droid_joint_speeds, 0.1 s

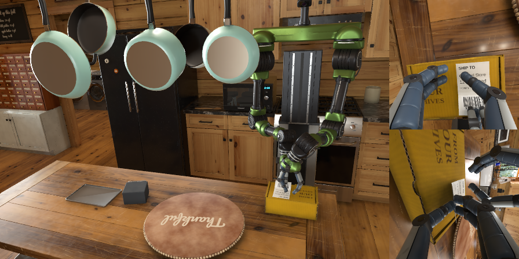R joints -34 -12 111 -8 -87 33, 461 -49 1037, 83 1 -56, 56 0 83, 0, tips 0 -5 144, 12 6 146, -12 6 145. L joints -22 15 89 32 -85 96, 549 -13 1048, 27 4 -96, -21 -97 -10, 24, tips 0 21 145, 12 -20 147, -12 -20 147. Torso joints 826. Base. Camera 1798 21 1818, -87 -34 -35, -34 94 -7

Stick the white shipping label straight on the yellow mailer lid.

[0.00, 0.00, 0.00, 0.00, 0.00, 0.00, 1.00, 0.000, 0.000, 0.000, 0.000, 0.000, 0.000, 0.000, 0.000, 0.000, -0.15, 0.07, -0.21, -0.04, 0.20, 0.05, 0.81, 0.000, 0.000, 0.000, 0.000, 0.000, 0.000, 0.000, 0.000, 0.000, 0.000, 0.000, 0.000, 0.00]
